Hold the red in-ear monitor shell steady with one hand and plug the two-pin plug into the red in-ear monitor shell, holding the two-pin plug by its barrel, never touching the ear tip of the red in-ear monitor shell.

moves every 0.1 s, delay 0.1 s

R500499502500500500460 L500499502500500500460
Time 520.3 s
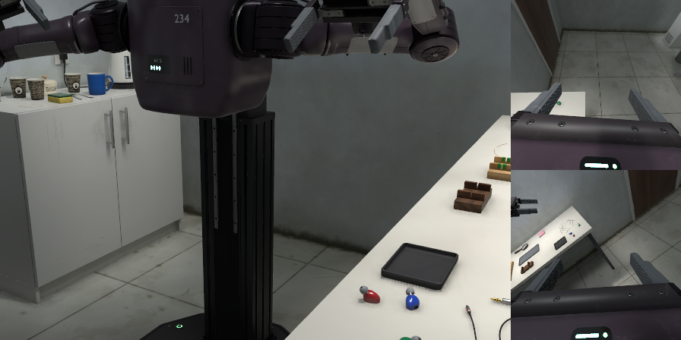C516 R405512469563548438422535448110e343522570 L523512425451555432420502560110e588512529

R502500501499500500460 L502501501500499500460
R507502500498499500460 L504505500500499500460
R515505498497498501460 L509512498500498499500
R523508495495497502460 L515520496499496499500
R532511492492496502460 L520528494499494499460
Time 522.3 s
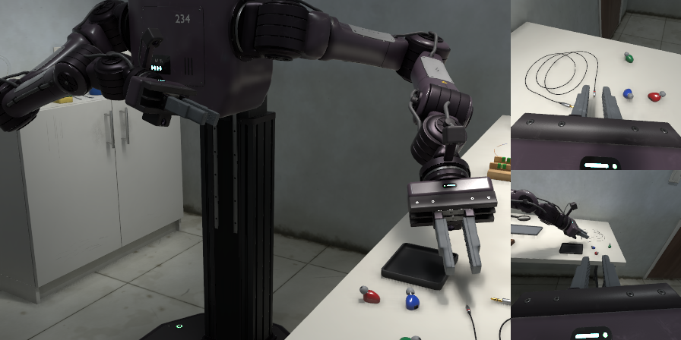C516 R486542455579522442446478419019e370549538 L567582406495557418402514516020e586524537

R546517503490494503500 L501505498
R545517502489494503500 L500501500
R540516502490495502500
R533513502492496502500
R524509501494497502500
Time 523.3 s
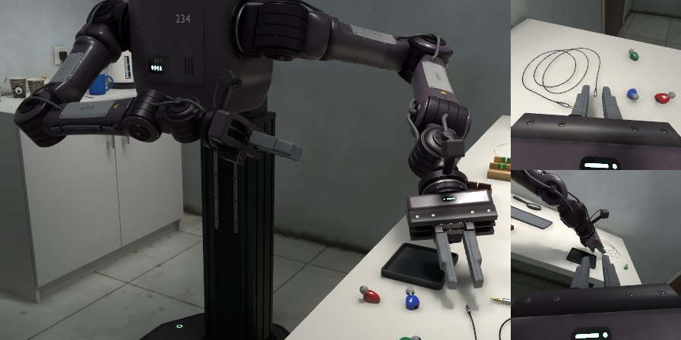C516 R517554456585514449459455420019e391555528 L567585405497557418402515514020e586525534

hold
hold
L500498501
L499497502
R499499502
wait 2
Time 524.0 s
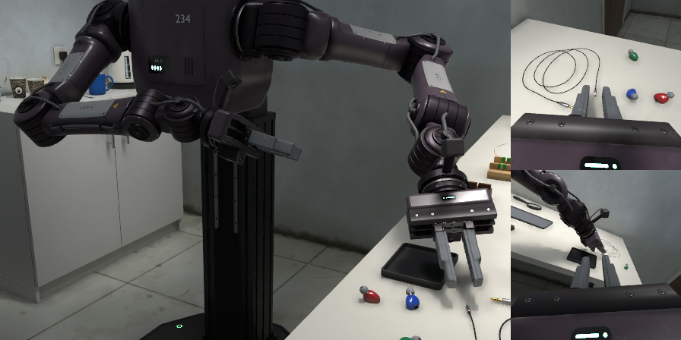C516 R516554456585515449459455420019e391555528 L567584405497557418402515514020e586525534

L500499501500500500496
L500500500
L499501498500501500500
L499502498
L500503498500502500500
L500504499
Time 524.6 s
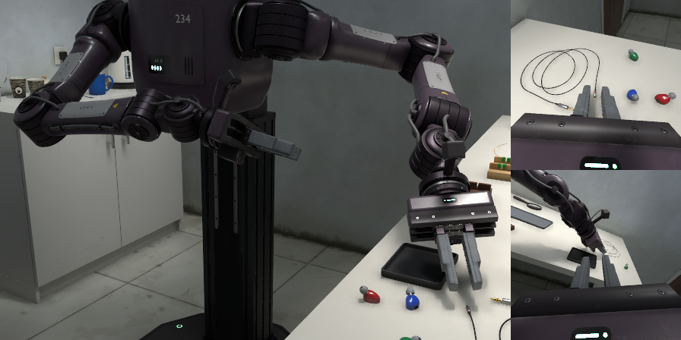C516 R516554456585515449459455420019e391555528 L567585404496557418402515515016e586525533

L500504499500501500500
L500503499
L499503499e499505496
L499504499
L500504499
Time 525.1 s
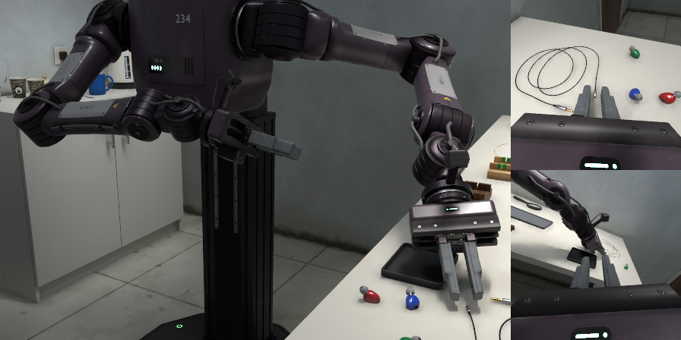C516 R516554456585515449459455420019e391555528 L567588403494557418403515517016e586525531

L500503499
L500502499
L500501500
L500502500
L500503499
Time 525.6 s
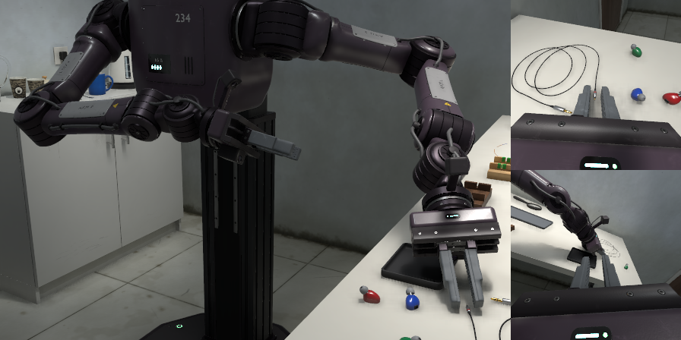C516 R516554456585515449459455420019e391555528 L567590402494557418403515517016e586526530

L500499501
hold
hold
hold
hold
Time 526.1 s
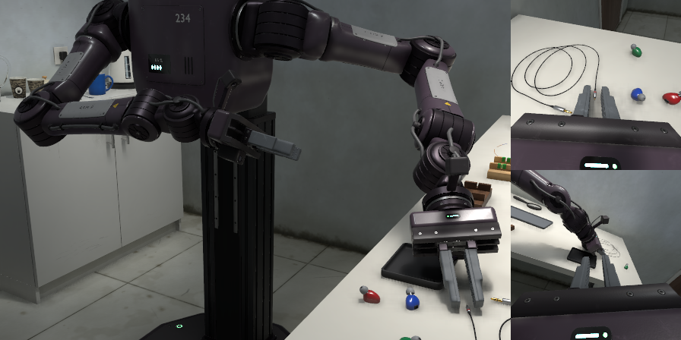C516 R516554456585515449459455420019e391555528 L567590402494557418403515517016e586526530

hold
L500500500500500500494
hold
L500500500499500500493
L500500500499500500495
L500499500500500500497
L500499500500500500497
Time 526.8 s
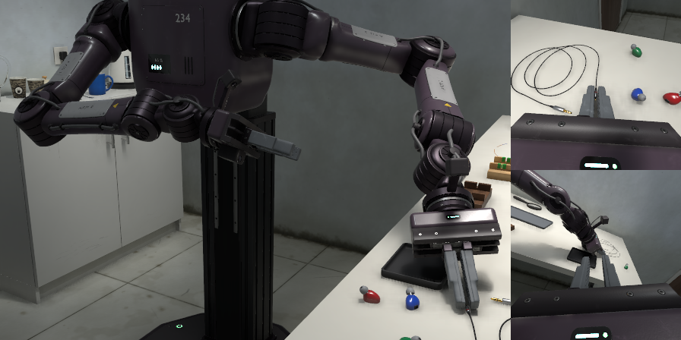C516 R516554456585515449459455420019e391555528 L567590402494556418403514517005e586526530

hold
hold
L500499501500500500504
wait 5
L500494501
R500499501 L500488502
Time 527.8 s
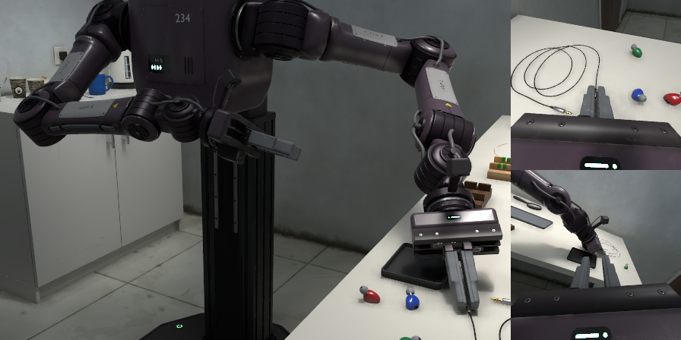C516 R516554456585515449459455420019e391555528 L567590401494557418403514517004e586526529

R501499500 L497481505502499501500
R502499500 L494478509505498504500e500497503
R503500500 L491480513511495510500e501496500
R504500499 L488484518516492514500e501495492
R505500498 L485487521519491516500e502495489
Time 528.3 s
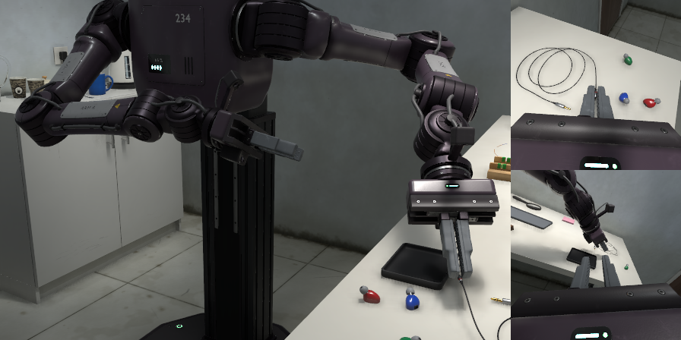C516 R518555455585515449459455420019e392555527 L564580406492565425401502513004e586524531

R505500498 L484488523520491517500e502495485
R506501498 L483488525521491517500e502494483
R507501498 L482487526521491517500e501495481
R507500498 L481486526521491518500e501494483
R507500497 L480485527520491518500e502484486
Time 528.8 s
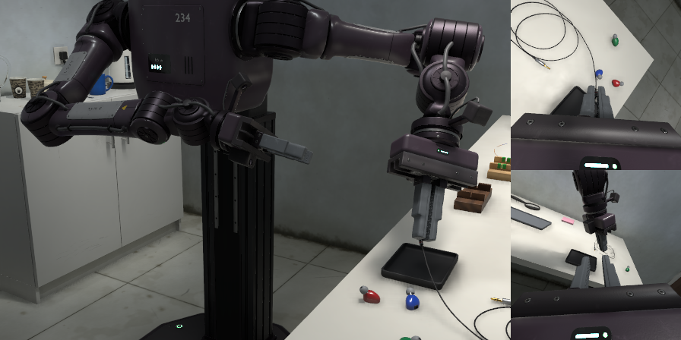C516 R521555453585515449459455420019e395554526 L555574418478584451405469489004e587521525

R506500497 L480485526520492518500e503475487
R506500498 L480486525520492518500e502473490
R505501497 L481486524521491518500e501474490
R506500498 L482486522520491517500e499474492
R506500498 L483487522520491517500e499475495
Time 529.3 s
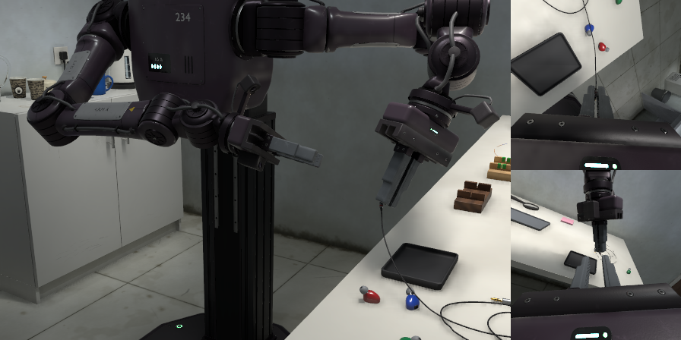C516 R525556451585515449460455420019e399554524 L545566432455587479424450458004e588510521

R505500498 L483486522520491518500e498480496
R504499498 L483485522519492518500e498484498
R504500498 L483485522518492517500e498487501
R503500499 L484486520516493514500e499490503
R502499500 L487488516513494512500
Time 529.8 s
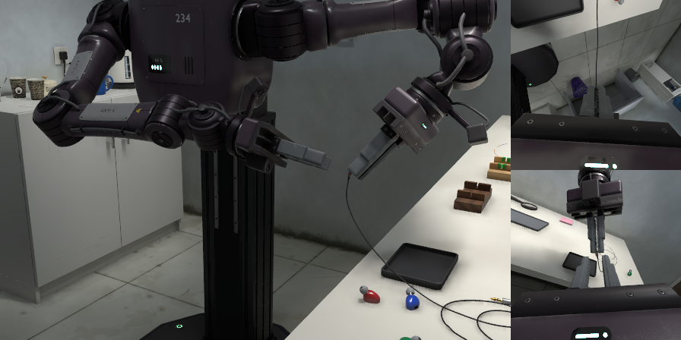C516 R528556449585515449459455420019e403553523 L536559443431572499450451429004e587499521

R501499501 L492492511509496508500
L495495507506498505500
R500499501 L497497504
hold
hold
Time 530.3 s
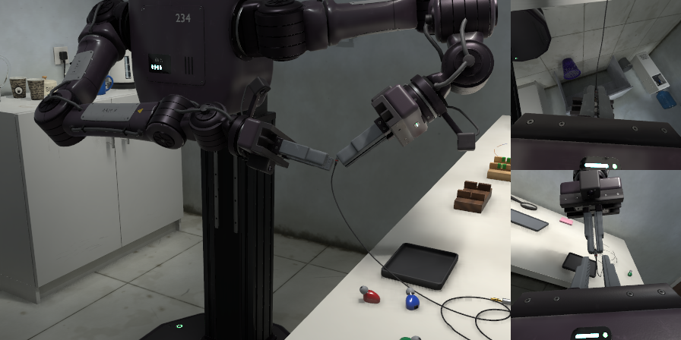C516 R528557449585515449459455420019e403553522 L533556447423564504459455420004e587499522

hold
R502500499500500500493
R504501497
R505501497
R504501498e505494495
hold
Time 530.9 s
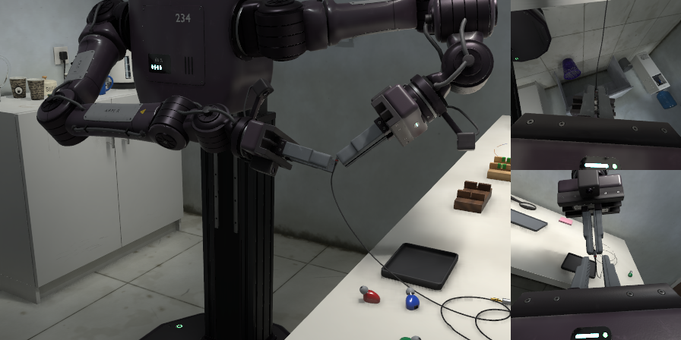C516 R530557447585515449459456420019e405553522 L533556447423564503459455420004e587499522

hold
hold
R500499501
hold
hold
hold
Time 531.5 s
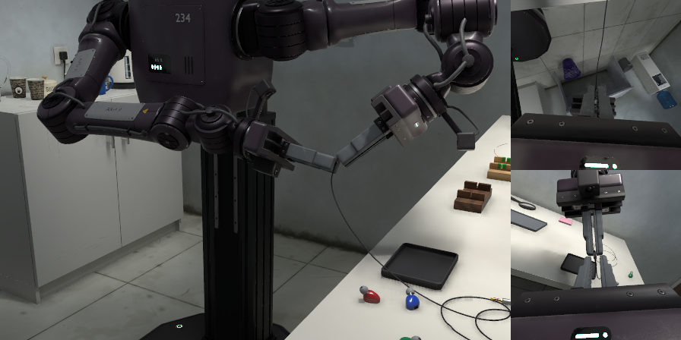C516 R531557447585515449459456420012e406552521 L533556447423564503459455420004e587499522

R500499501499500500497
R501500501499500500487
hold
R500499501
hold
hold
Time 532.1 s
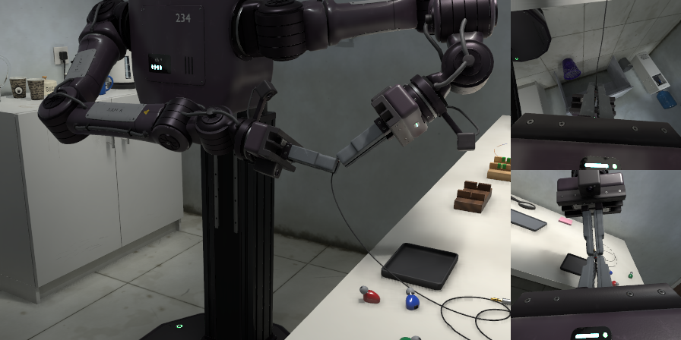C516 R531558447585515449460455420004e406552521 L533556447423564503459455420004e587499522

hold
L500499502500499500510
hold
L499499502500500500500
hold
hold
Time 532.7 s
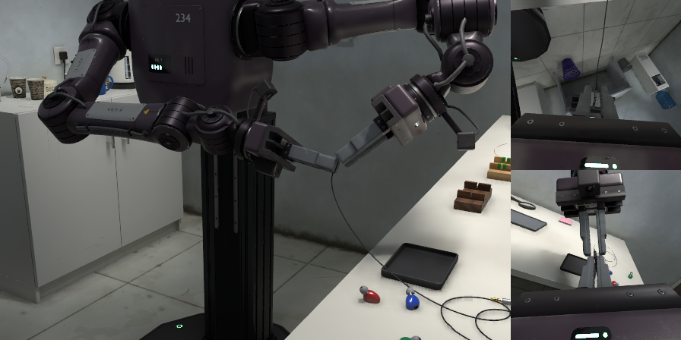C516 R531557447585515449460455420004e406551521 L533556447423564503460455420014e587499523

L500500501
L502498501
L505494501e499492498
L509494496501498499522
L513497487503495496500
L513505474506490492500e496490477
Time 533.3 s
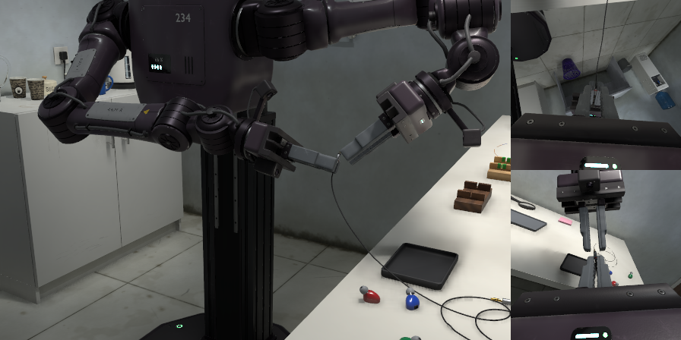C516 R531557447585515449459455420004e406551521 L535554446423564503461456419014e587497522

L510516461509485487500e496494468
L505524456510482485500
L502528455510481484500
L499530458511481484500
L495533461511481485500
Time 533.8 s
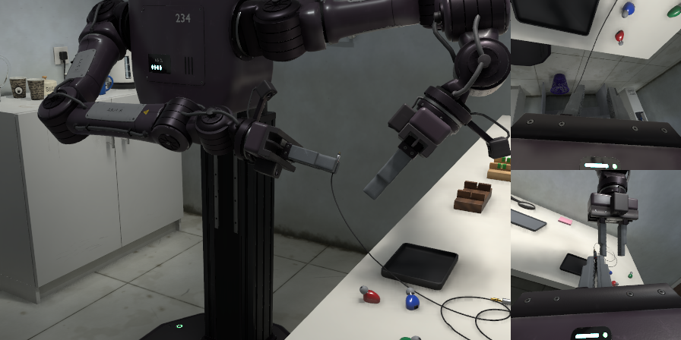C516 R531558447585515449459455420004e406552521 L540564425440580496478478405036e584497504

L493533468509482486500
L494530477508484487500
L496524487506488490500
L498516495503493493500
L500509500502496496500
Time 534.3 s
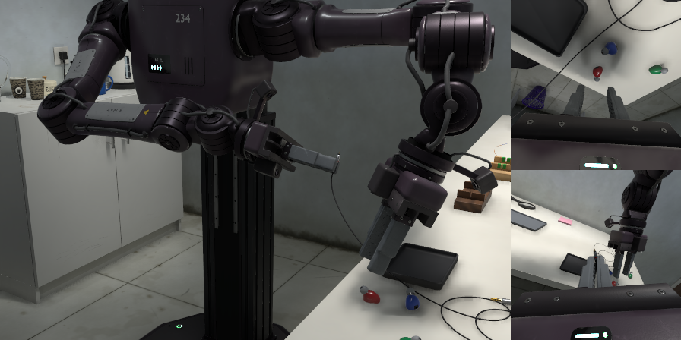C516 R531558447585515449459455420004e406552521 L537581409462593497505498400036e577507484

hold
hold
hold
L499503501499501500496
L499507502
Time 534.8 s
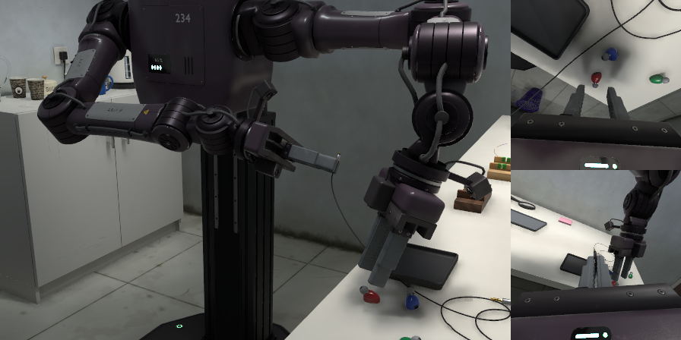C516 R531558447585515449459455420004e406552521 L538584409466594497509500400036e576508483

L500511502
L500513501
L500512501
L500508502
hold
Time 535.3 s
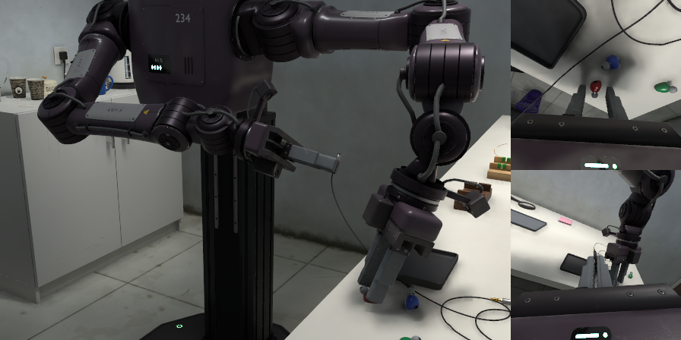C516 R531558447585515449459455420004e406552521 L538589409466594497508500400032e576509483

hold
hold
L499499501
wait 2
L500500501500500500496
hold
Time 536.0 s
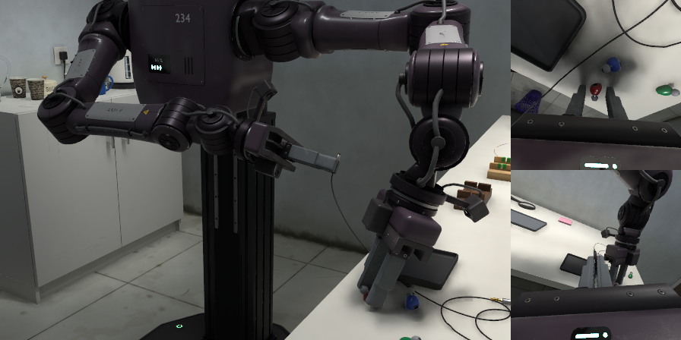C516 R531558447585515449459455420004e406552521 L537591409466594497508500400032e576509483

L500500502
hold
L500499502500500499496
hold
L499499501499500500496
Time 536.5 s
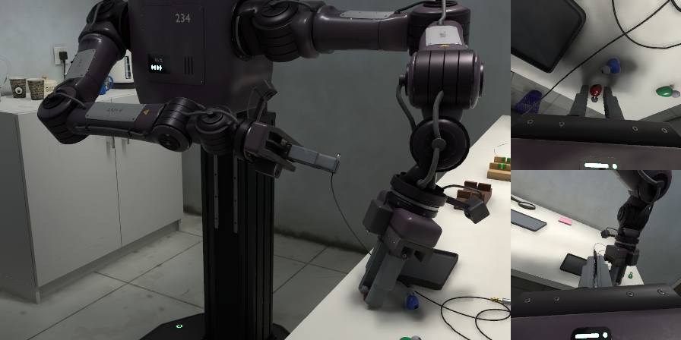C516 R531557447585515449459455420004e406552521 L538591409466594497508500400024e575509482

hold
L500499502500500500496
hold
hold
hold
L499499501500500500496
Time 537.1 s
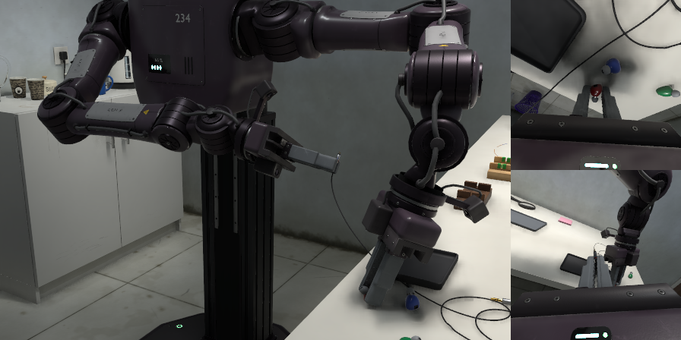C516 R531558447585515449459455420004e406552521 L538591409466594497508499400019e576509483

hold
hold
hold
R499499502 L500494502500500500490
R498499502499500500500 L500488502
R497500502498499501500 L498481505499504502500
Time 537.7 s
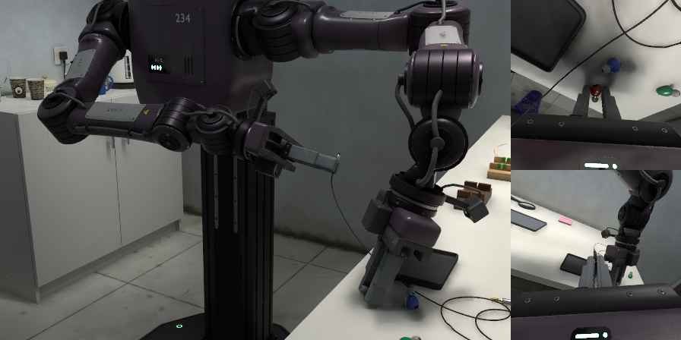C516 R531558447585515449459455420004e406552521 L538591409466594497508500400018e576509482

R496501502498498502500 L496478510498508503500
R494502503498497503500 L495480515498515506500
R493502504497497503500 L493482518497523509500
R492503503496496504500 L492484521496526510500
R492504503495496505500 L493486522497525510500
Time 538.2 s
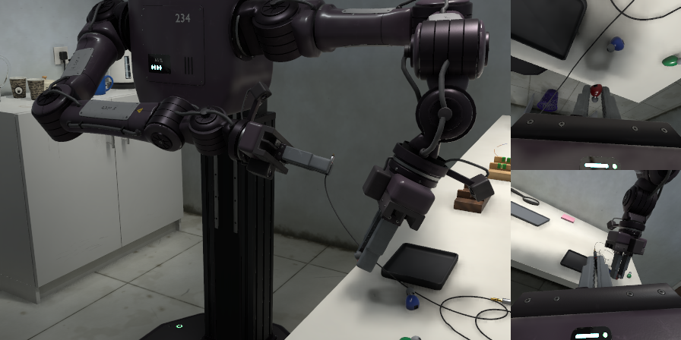C516 R528558448586516451464450421004e403550520 L535581414458591502485495401018e577506485

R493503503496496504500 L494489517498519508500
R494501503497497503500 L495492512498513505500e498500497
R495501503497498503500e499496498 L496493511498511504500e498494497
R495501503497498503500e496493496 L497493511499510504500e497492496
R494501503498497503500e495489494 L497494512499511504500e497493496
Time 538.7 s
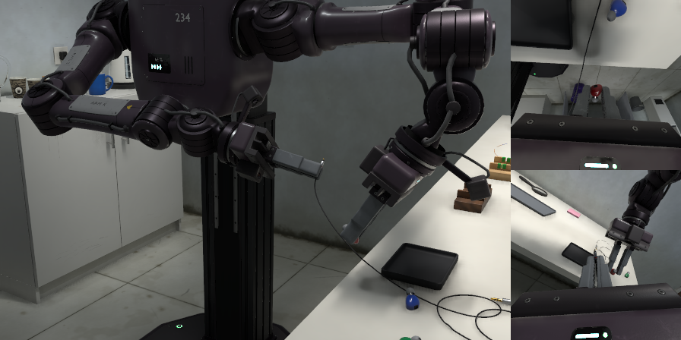C516 R525560448588519455473442423004e399547520 L532575422449585514453487413018e577504486

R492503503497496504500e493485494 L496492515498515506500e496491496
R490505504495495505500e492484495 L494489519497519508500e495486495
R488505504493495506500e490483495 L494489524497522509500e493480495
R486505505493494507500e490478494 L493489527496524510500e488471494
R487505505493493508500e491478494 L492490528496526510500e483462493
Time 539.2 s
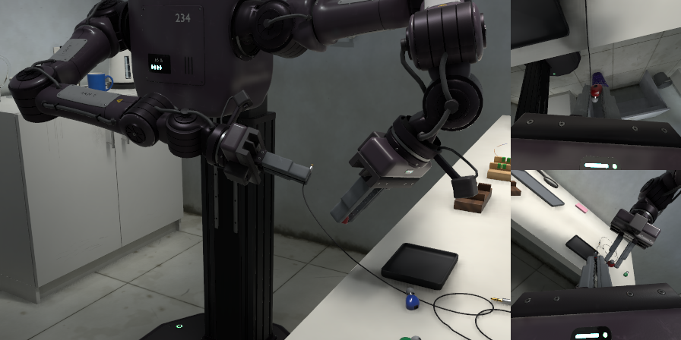C516 R520563449589523460485434426004e394539517 L530571430445579528431476432018e575495484

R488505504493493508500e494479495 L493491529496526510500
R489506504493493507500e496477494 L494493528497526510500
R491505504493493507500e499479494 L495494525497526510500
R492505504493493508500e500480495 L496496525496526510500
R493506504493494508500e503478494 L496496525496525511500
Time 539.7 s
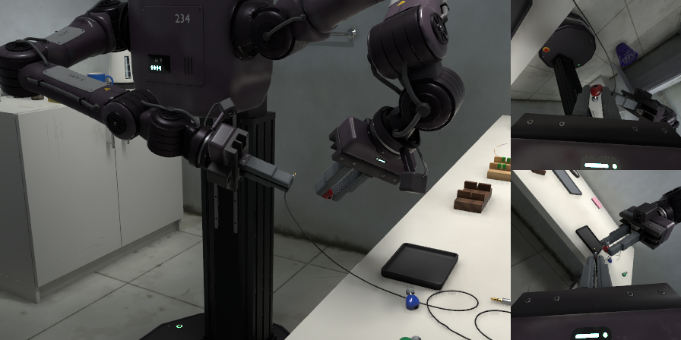C516 R514566451590531469504424435004e389527514 L527567444450571550413457475018e565479480

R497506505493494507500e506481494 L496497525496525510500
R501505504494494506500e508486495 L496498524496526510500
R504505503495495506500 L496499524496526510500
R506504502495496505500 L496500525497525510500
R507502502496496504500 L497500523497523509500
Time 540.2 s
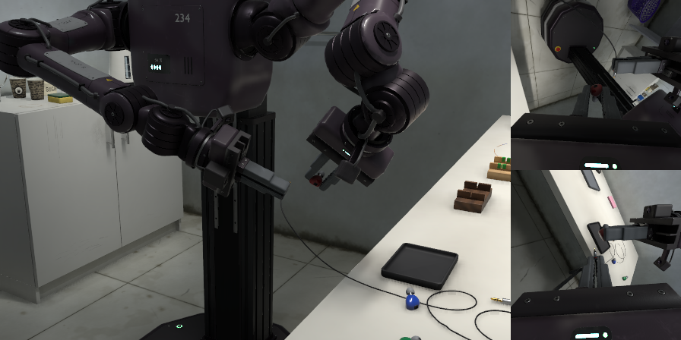C516 R513570452588540475521418446004e392518512 L524566457466567566423440521018e554469476

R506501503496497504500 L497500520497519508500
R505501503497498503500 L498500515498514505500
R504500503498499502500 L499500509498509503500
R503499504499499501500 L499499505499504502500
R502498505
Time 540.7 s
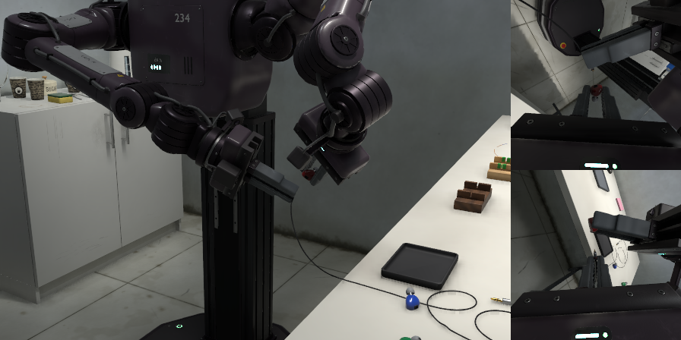C516 R516571453587544477529417453004e396515510 L523566466480567572442433546018e548464476

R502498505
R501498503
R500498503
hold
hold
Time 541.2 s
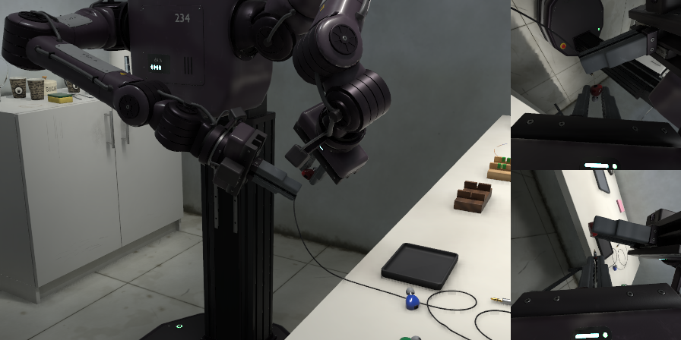C516 R517571455587544477530417453004e396515510 L523566466480567572443432547018e548463476

R500499501
R500499502499500501500
R501498503498501502500
R502497504497501503500
R502497505496501504500
R502497505496502504500
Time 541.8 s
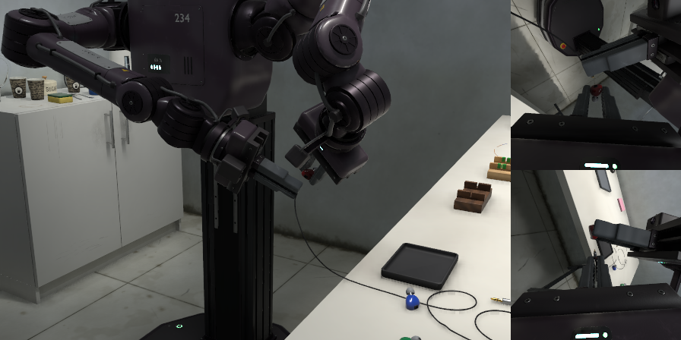C516 R518570455585546475532416455004e396513510 L523566466480567572443432547018e548463476

R502496505496502504500
R502497504497501503500
R502498504498500502500
R501498503
R500498503
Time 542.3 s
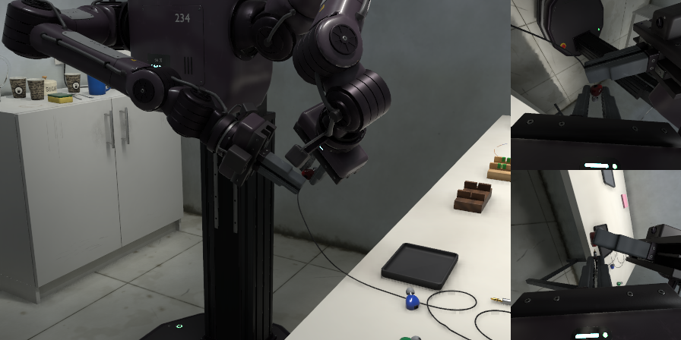C516 R519569457582549470536416459004e398509509 L523566466480567572443432547018e548463476

R500499503
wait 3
R500499502
hold
R500498503
R501498504
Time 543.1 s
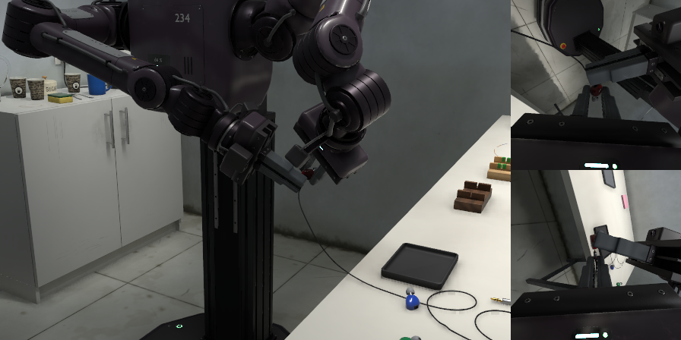C516 R519569458582550470536416460004e398509509 L523566466480567572443432547018e548463476

R501498504
R501498505500500500500
hold
hold
hold
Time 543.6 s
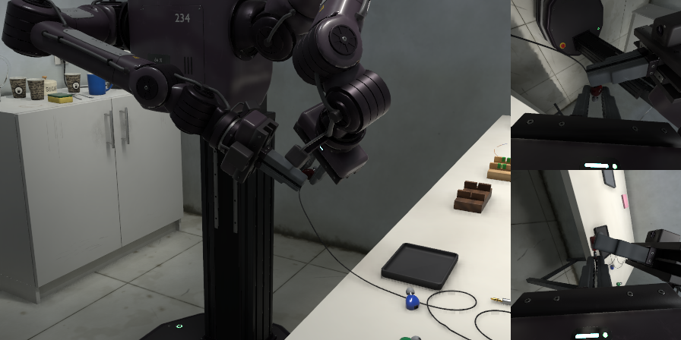C516 R520568459581550469536416460004e398508509 L523566467480566572443432547018e548463476

R501498504
R502498506
R502498508
R503497509
R503497509
R504496510 L499500498498500500500
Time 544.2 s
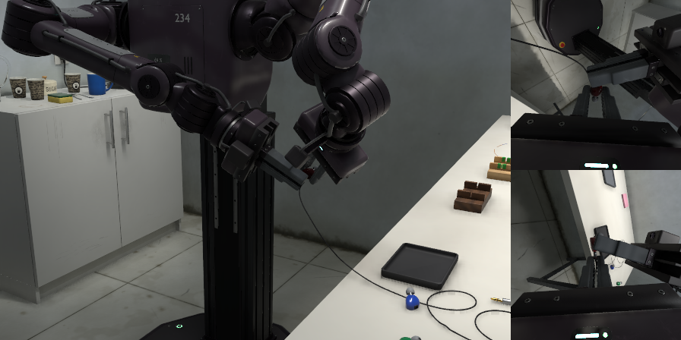C516 R520568460581550468536416460004e398508509 L523566467481566573443432547018e547463476

R504496511 L499500498
R505496511
hold
hold
R505496511
hold
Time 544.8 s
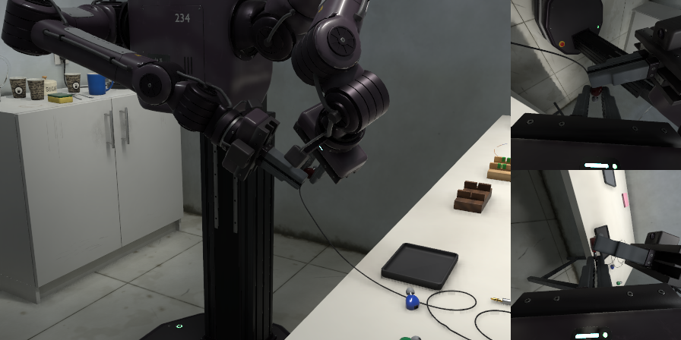C516 R520568460580550468536416459004e398508509 L523566468481566573444432547018e547463476

hold
hold
R503498506
R501499503
R500499501
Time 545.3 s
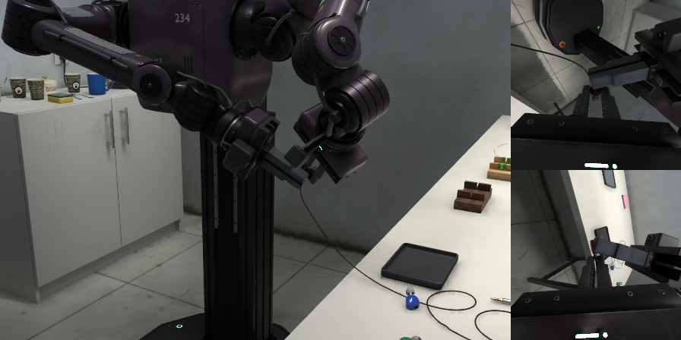C516 R520568461581550468536416460004e398508509 L523566467481566573443432547018e547463476

R499500499
R499500499
R499500499
hold
R499500500
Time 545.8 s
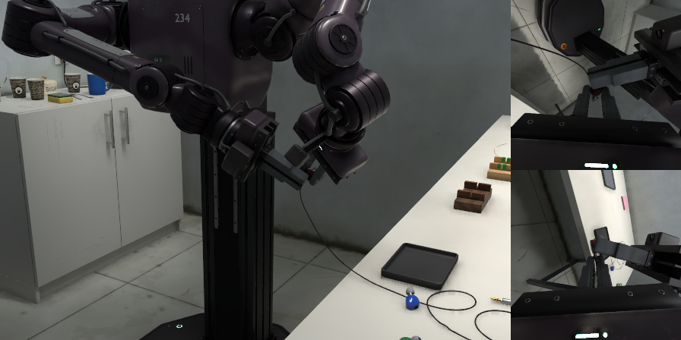C516 R520568459582550470536416460004e398508509 L523566466481567572443433548018e548463476

hold
hold
R499500500500500501510
hold
hold
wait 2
